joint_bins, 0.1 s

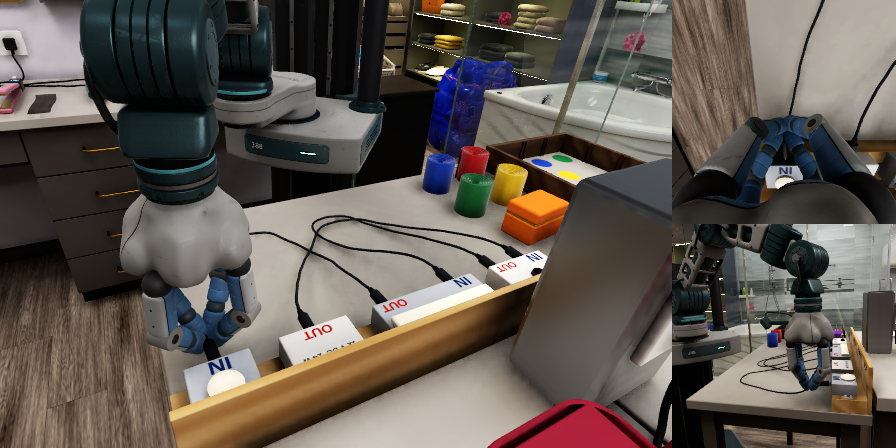R joints 6 -27 40 81 0 59 -67, 653 144 46, -1 0 -100, 5 100 0, 0, tips 0 -6 159, 10 0 160, 0 13 156, -13 0 157. Torso joints 576. Base. Camera 907 335 360, -83 -20 -53, -26 96 5

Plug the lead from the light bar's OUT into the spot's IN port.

128 128 128 128 128 128 128 0 128 128 128 128 128 128 128 128 128 128 128 128 128 128 128 128
